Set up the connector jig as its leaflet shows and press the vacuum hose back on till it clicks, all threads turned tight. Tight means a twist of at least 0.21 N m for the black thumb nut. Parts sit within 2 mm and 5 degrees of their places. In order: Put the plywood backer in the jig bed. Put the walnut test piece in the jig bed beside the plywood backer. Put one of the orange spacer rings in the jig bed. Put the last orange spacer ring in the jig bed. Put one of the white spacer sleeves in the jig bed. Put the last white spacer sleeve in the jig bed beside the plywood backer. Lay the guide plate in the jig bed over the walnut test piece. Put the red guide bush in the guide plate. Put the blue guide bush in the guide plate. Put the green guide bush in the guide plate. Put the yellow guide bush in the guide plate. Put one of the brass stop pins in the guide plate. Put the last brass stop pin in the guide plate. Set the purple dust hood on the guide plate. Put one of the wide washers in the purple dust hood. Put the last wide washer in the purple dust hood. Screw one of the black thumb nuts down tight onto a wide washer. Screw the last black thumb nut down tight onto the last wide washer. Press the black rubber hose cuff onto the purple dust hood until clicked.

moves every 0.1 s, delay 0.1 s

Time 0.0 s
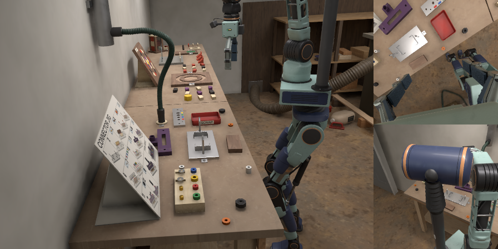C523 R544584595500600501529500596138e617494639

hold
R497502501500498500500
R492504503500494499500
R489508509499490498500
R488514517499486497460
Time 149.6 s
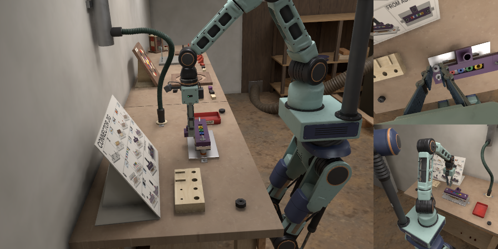C523 R499631537500600500497500600021e569506539

R507495550
R507495551
R508497551
R507499550
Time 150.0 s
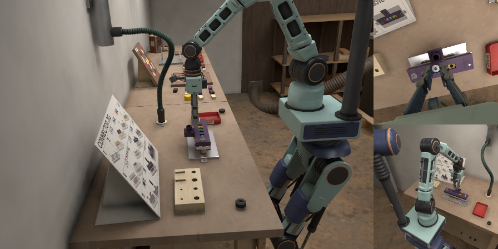C523 R504629559500600500497500600021e571504548

R507503545
R505507537
R503510526
R502510514
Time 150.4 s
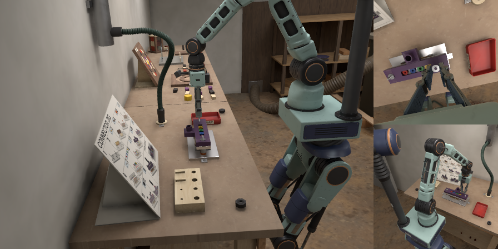C523 R508629579500600500497500600021e570504555

R501507505
hold
hold
hold
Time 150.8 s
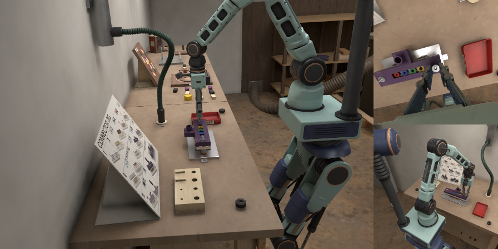C523 R509633585500600500496500600021e568505557

R500501499
R500502499
R500503500
R500504500
R500505500
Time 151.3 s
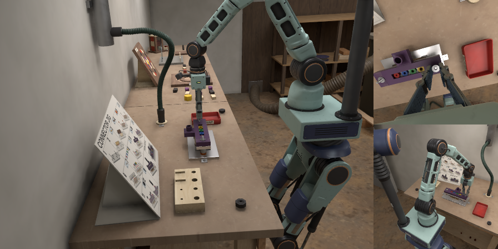C523 R509633585500600500497500600021e568505557

R500505500
hold
R500501500
hold
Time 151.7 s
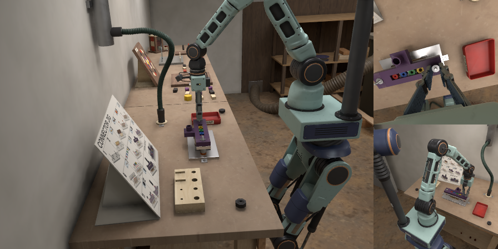C523 R509635585500600500497500600021e566506557

hold
R500504500
R500507500
R500506500
hold
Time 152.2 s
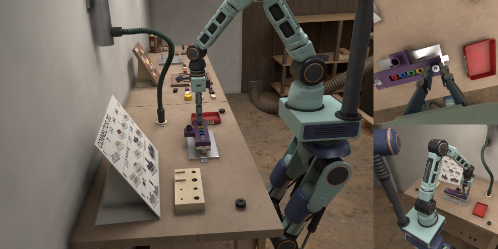C523 R508637585500600500497500600021e565506557

hold
R500500500500500500510
R500500500500500500509
hold
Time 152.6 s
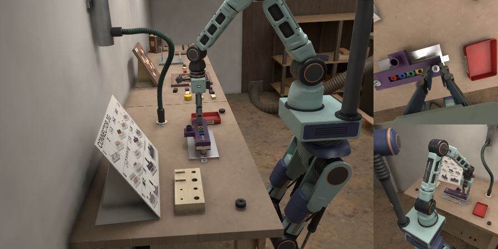C523 R509637585500600500497500600023e565506557

hold
R500499500
R500497500
R500493500
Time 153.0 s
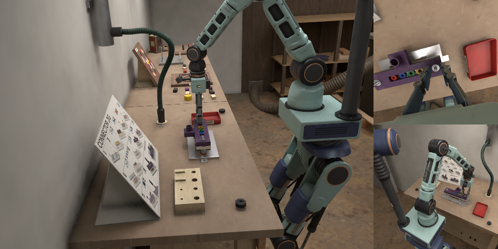C523 R509637585500600500497500600030e565506557

R501487503
R503482507500499500515
R507482517500496500500
R512486528500492500500
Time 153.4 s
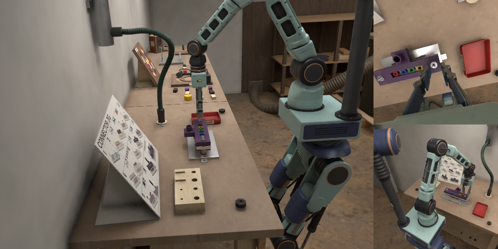C523 R509632586500600500496500600031e569504557

R516492538500490500500
R518499543500489500500e503499515
R519504546500488500500e499502516
R520507546500488500500
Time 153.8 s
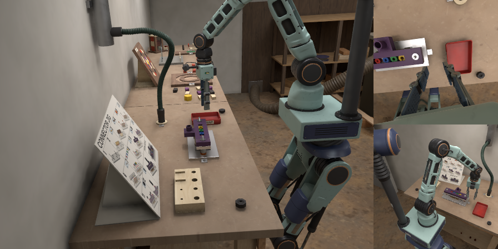C523 R518628603500600500480500598045e573502563

R519508546501488500500
R519510546501488500500
R519512545501488500500
R519512545501488500500
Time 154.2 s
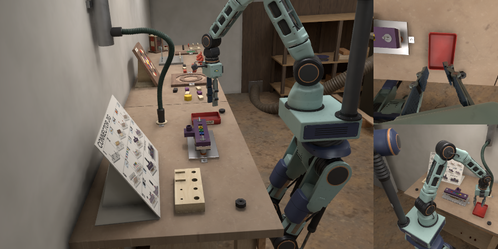C523 R527632623500600500462500593045e572504573

R519513545501488500500
R519514544500488500500
R517515541500489500500
R515516535501491500500
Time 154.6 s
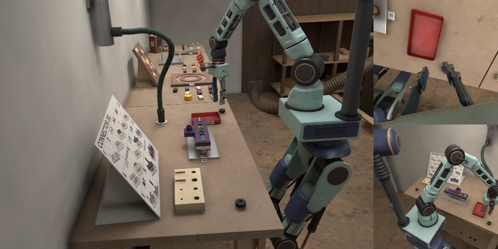C523 R536638642500600500446500584045e570509585

R510514523501494500500
R505511513501496500500
R502507506
hold
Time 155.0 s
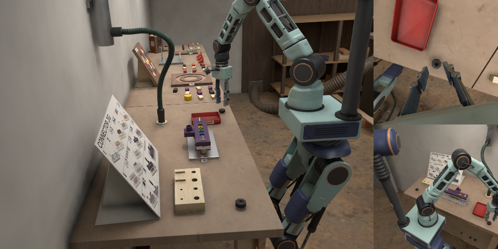C523 R540644651500600500439500579045e569513594

hold
hold
R499506500500502500500
R498513500500505500500
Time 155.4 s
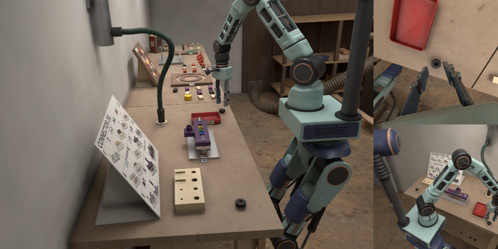C523 R540644651500600501439500579045e569513594

R498518500
R499519500500502500500
R500516500
R500513500
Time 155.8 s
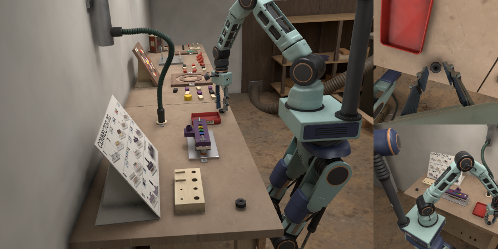C523 R540652651501600500443500582045e566517597

R500508500
R500504500500501500476
R500501500
R500500500500502500500
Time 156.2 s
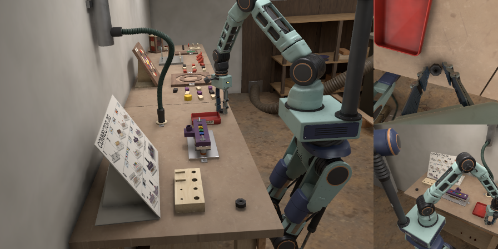C523 R540655651501600500444500583038e565519599

hold
hold
R500496500
R500491499
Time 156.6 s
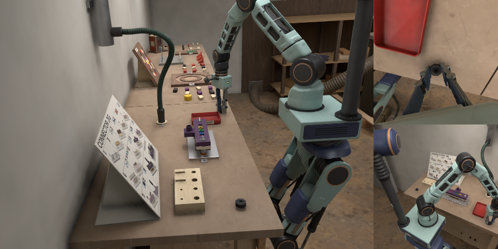C523 R540655651501600500445500584029e565519599

R498483495500498500490
R496477489500495500500
R490473477500490500500e508482476
R486473465500486500500e508481471
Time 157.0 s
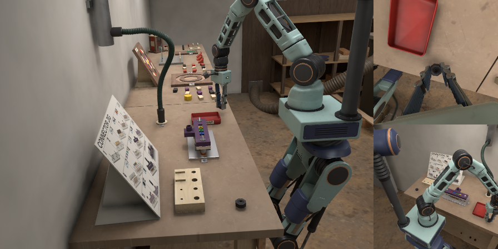C523 R538647648500600501441500581028e567515595

R483476459500483500500
R483481458500482499500
R483485458499482499500
R482487457499482500500
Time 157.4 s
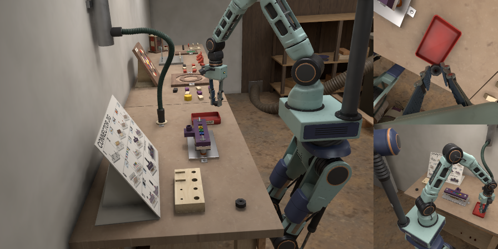C523 R530637630500600501422499562028e571507582

R483489457499483500500
R482489457500482500500
R483491457500482500500
R482491457499482500500
